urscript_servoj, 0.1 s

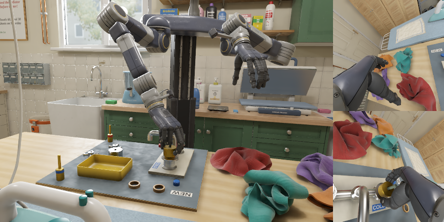R joints 47 97 -143 85 -22 3 128, 524 -268 89, 0 1 -100, 87 49 0, 48, tips 15 15 125, 24 78 125, 6 79 126, -10 40 66, -22 39 59. L joints 10 82 -73 87 45 -94 67, 546 -16 309, 0 0 -100, -100 0 0, 96, tips 15 12 123, 21 -106 124, 4 -106 125, -13 -107 122, -28 -104 102. Torso joints 720. Base. Camera 1223 -491 352, -94 28 -18, 28 96 3
servoj([0.8187, 1.7017, -2.4969, 1.4913, -0.3835, 0.0445, 2.2282]) # right
rq_move(126) # right
set_thumb([0.015, 0.015, 0.125]) # right
set_index([0.024, 0.078, 0.125]) # right
set_middle([0.006, 0.079, 0.126]) # right
set_ring([-0.010, 0.040, 0.066]) # right
set_little([-0.022, 0.039, 0.059]) # right
servoj([0.1751, 1.4252, -1.2727, 1.5104, 0.7821, -1.6363, 1.1774]) # left
rq_move(0) # left
set_thumb([0.015, 0.012, 0.123]) # left
set_index([0.021, -0.106, 0.124]) # left
set_middle([0.004, -0.106, 0.125]) # left
set_ring([-0.013, -0.107, 0.122]) # left
set_little([-0.028, -0.104, 0.102]) # left
set_torso([0.720])
set_base([0.000, 0.000, 0.0000])

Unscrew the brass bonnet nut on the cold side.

servoj([0.7874, 1.7239, -2.5363, 1.5116, -0.3385, -0.0135, 2.2729]) # right
set_thumb([0.015, 0.016, 0.125]) # right
set_middle([0.006, 0.078, 0.126]) # right
set_little([-0.022, 0.039, 0.060]) # right
servoj([0.1757, 1.4253, -1.2726, 1.5113, 0.7821, -1.6364, 1.1775]) # left
set_base([0.000, 0.000, 0.0002])
